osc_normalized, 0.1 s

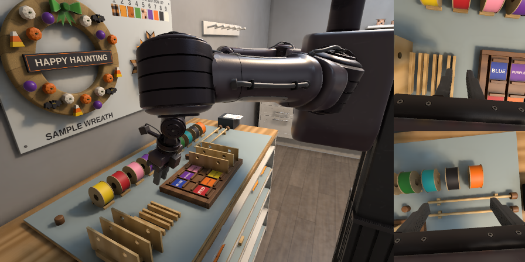R 604 -293 215, 37 0 -93, 0 -100 0, 110. L 485 252 132, 33 0 -94, 0 -100 0, 24. Base. Camera 72 709 527, 47 -80 -37, -87 -50 -3

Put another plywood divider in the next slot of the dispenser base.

[0.000, 0.000, 0.000, 0.000, 0.000, 0.000, -1.00, 0.006, 0.149, -0.005, 0.000, 0.000, 0.000, 0.55, 0.000, 0.000, 0.000]
